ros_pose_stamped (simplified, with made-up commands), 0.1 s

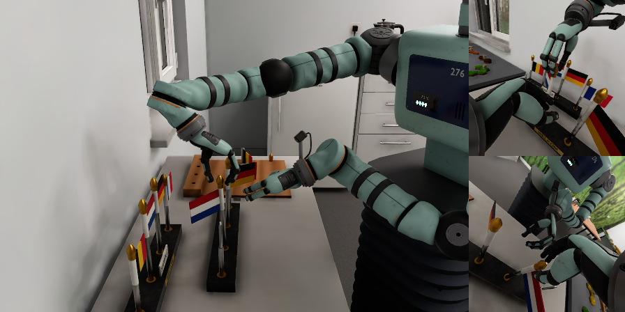R 553 -145 204, 0 -1 -100, -83 56 0, 26, tips 12 20 105, 20 59 105, 5 59 105. L 472 -153 153, 42 -74 -53, -87 -50 0, 13, tips 13 -27 104, 18 -52 105, 4 -52 105. Base. Camera 841 601 589, -37 -85 -38, -92 40 -1
right_pose: {position: {x: 0.5534, y: -0.1452, z: 0.2044}, orientation: {x: 0.467, y: -0.884, z: 0.004, w: 0.004}}
right_gripper: {position: 0.0255}
right_thumb: {thumb_x: 0.0121, thumb_y: 0.0204, thumb_z: 0.1047}
right_index: {index_x: 0.0200, index_y: 0.0585, index_z: 0.1052}
right_middle: {middle_x: 0.0054, middle_y: 0.0585, middle_z: 0.1054}
left_pose: {position: {x: 0.4722, y: -0.1525, z: 0.1532}, orientation: {x: 0.758, y: -0.439, z: 0.417, w: 0.244}}
left_gripper: {position: 0.0130}
left_thumb: {thumb_x: 0.0129, thumb_y: -0.0265, thumb_z: 0.1045}
left_index: {index_x: 0.0177, index_y: -0.0522, index_z: 0.1051}
left_middle: {middle_x: 0.0035, middle_y: -0.0519, middle_z: 0.1052}
base: {forward: 0.0000, left: 0.0000, turn_left: 0.000}

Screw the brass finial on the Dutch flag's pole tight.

right_pose: {position: {x: 0.5531, y: -0.1456, z: 0.2044}, orientation: {x: 0.466, y: -0.885, z: 0.004, w: 0.004}}
right_gripper: {position: 0.0253}
right_thumb: {thumb_x: 0.0123, thumb_y: 0.0204, thumb_z: 0.1048}
right_index: {index_x: 0.0200, index_y: 0.0579, index_z: 0.1052}
right_middle: {middle_x: 0.0054, middle_y: 0.0584, middle_z: 0.1054}
left_pose: {position: {x: 0.4721, y: -0.1528, z: 0.1532}, orientation: {x: 0.758, y: -0.439, z: 0.417, w: 0.244}}
left_gripper: {position: 0.0138}
left_thumb: {thumb_x: 0.0128, thumb_y: -0.0269, thumb_z: 0.1046}
left_middle: {middle_x: 0.0035, middle_y: -0.0521, middle_z: 0.1053}
